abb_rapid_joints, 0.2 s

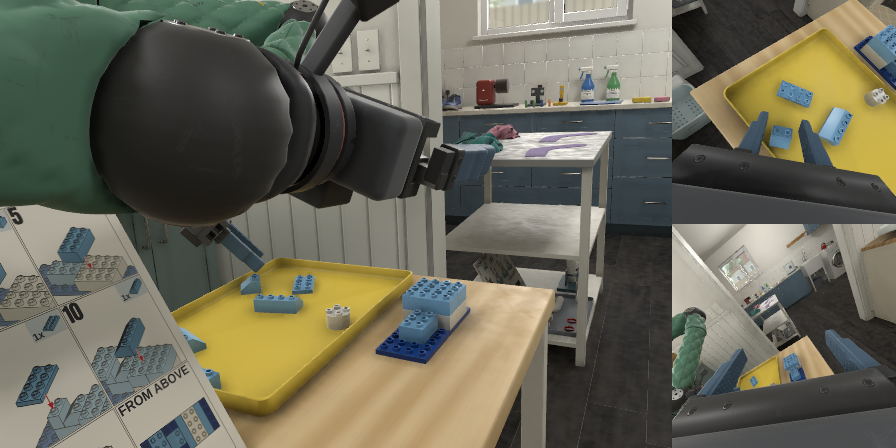R joints 83 68 -98 99 4 35 -86, 827 -321 276, 40 91 -12, 85 -41 -33, 110. L joints 87 26 -123 133 -146 96 137, 560 64 57, 61 21 -77, 33 -94 0, 43. Torso joints 721. Base. Camera 851 -747 314, -18 95 -24, 98 17 -7
T_ROB_R: MoveAbsJ [83.0,68.0,-98.4,99.0,3.8,34.7,-86.4], vmax, fine, tool0;
T_ROB_R: g_MoveTo 110.0;
T_ROB_L: MoveAbsJ [87.4,26.4,-123.1,132.8,-145.8,96.0,136.5], vmax, fine, tool0;
T_ROB_L: g_MoveTo 43.4;
Set_torso [720.7];
Set_base [0.0,0.0,0.0];

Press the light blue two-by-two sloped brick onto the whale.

T_ROB_L: MoveAbsJ [86.8,26.2,-123.4,132.3,-146.4,95.7,136.5], vmax, fine, tool0;
Set_base [0.0,-0.1,0.0];
